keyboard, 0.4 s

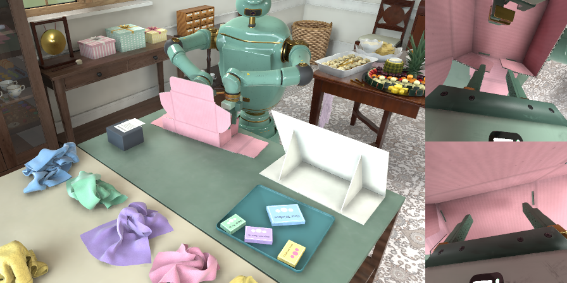R -59 804 1464, -10 98 -16, -85 0 52, 110. L 86 757 1406, -1 100 -1, 53 1 84, 46. Base. Camera 1625, 0 52 86, 100 -1 0

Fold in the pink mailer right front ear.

R> a10 r60 w62 i4 e1 l2 x62 L> z2
